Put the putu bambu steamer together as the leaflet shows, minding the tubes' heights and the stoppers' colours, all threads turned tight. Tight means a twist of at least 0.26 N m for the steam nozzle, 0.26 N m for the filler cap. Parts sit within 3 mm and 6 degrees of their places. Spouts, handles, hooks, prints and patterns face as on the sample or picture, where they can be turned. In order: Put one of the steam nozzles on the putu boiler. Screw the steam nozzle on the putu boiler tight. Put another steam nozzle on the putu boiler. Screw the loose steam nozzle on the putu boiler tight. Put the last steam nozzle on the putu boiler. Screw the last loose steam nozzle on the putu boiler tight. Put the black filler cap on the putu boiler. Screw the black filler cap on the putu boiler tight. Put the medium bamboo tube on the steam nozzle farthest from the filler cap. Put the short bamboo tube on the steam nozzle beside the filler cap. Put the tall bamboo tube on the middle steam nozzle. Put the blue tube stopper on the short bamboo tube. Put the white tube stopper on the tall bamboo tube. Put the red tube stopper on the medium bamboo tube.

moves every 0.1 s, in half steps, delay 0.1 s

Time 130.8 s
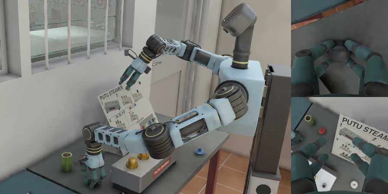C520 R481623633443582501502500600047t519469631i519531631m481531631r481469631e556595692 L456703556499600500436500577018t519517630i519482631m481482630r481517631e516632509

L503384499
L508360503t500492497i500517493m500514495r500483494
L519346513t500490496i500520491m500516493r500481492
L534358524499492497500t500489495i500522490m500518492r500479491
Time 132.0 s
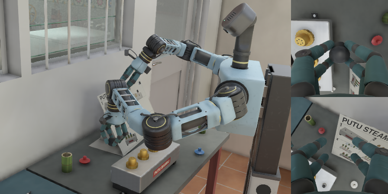C520 R481623633443582501502500600047t519469631i519531631m481531631r481469631e556595692 L476664570499600500412499547017t519517630i519483631m481483630r481517631e514622504

L568486550501452498500e491494522
L568486550501452498500e490492524
L566488549500450500500e487484525
L566488549500450500500e487484527
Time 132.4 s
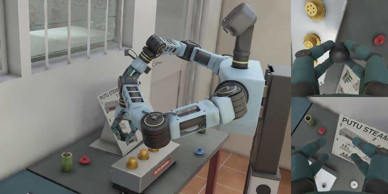C520 R481623633443582501502500600047t519469631i519531631m481531631r481469631e556595692 L488662579499600500402499519017t519517630i519483631m481483630r481517631e512621508

L566488549500450500500e486482529
L567488547501450498500e486478531
L567488547501450498500e487480534
L567488547501450498500
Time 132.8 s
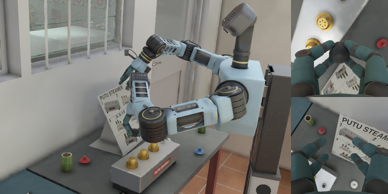C520 R481623633443582501502500600047t519469631i519531631m481531631r481469631e556595692 L498661587500600500400499491017t519517630i519483631m481483630r481517631e510618513

L568486550501452498500e488486542
R503500499 L568486550500452500500e488482549
L570486550500450500500e490486549
L570488550500450500500e493492554
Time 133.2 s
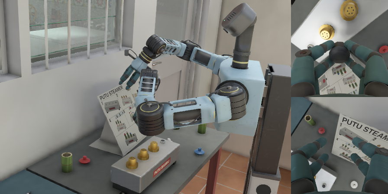C520 R481623633443582501502500600047t519469631i519531631m481531631r481469631e556595692 L507659594500600500405500468017t519517630i519483631m481483630r481517631e508616518

L571488553503450499500e494486557
L575492554503452499500e495476561
L578496557502452501500e497482566
L572508551500454500500
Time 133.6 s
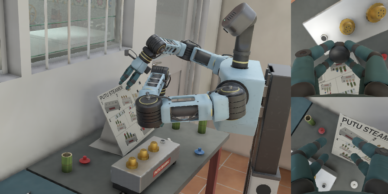C520 R481623633443582501502500600047t519469631i519531631m481531631r481469631e556595692 L519657603500600500418500443017t519517630i519483631m481483630r481517631e507614527

L556524540500460500500
L536528525501470498500
L520522511
Lt499492497i500518493m500514495r500483493
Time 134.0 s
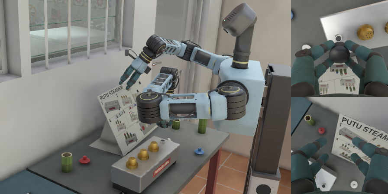C520 R481623633443582501502500600047t519469631i519531631m481531631r481469631e556595692 L527660610500600499432500427017t519517630i519483631m481483630r481517631e508614536

Lt499494498i500515494m500511496r500486495
L503500499
hold
L503502499
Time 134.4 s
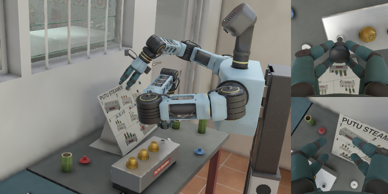C520 R481623633443582501502500600047t519469631i519531631m481531631r481469631e556595692 L528661610500600500433500426018t519517630i519483631m481483630r481517631e508615537

L501520498
L501542498
L499562497501498503500
L499570497
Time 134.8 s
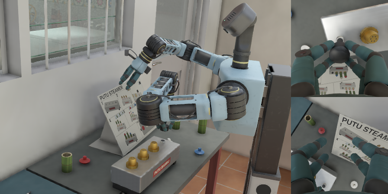C520 R481623633443582501502500600047t519469631i519531631m481531631r481469631e556595692 L528665610501600500433500426018t519517630i519483631m481483630r481517631e508616537

L501564498t500492498i500516494m500512496r500484494
L501552498t500491497i500518493m500514495r500482493
L503538499t500489496i500520491m500516493r500480491
L503528499t499491497i500518493m500514495r500482493
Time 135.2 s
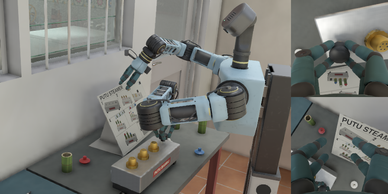C520 R481623633443582501502500600047t519469631i519531631m481531631r481469631e556595692 L527675610500600500434500425018t519517630i519483631m481483630r481517631e509621536

L503520499t499493498i500515494m500511496r500485494
L501516498500504500500r500486495
L501508498500520500500
L503504499500542500500
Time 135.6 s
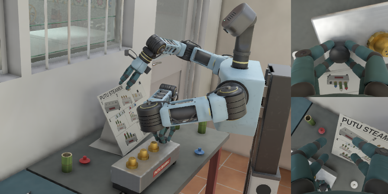C520 R481623633443582501502500600047t519469631i519531631m481531631r481469631e556595692 L527679610500600500433500426018t519517630i519483631m481483630r481517631e510622536

L502504501500580500500t499492497i500517493m500513495r500483493
L500502500500614500500t499490496i500519492m500515494r500481492
L500502500500638500500t499489496i500521491m500517493r500479491
L500502500500648500500
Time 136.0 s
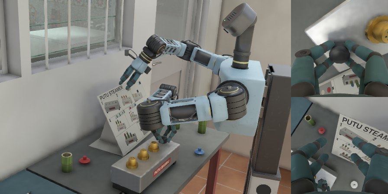C520 R481623632443582501502500600047t519469631i519531631m481531631r481469631e556595692 L527679610500600500404500471017t519516630i519483631m481483630r481517631e509620536

L502502501500650500500
L502502501500650500500
L502502501500650500500
L502502501500652500500
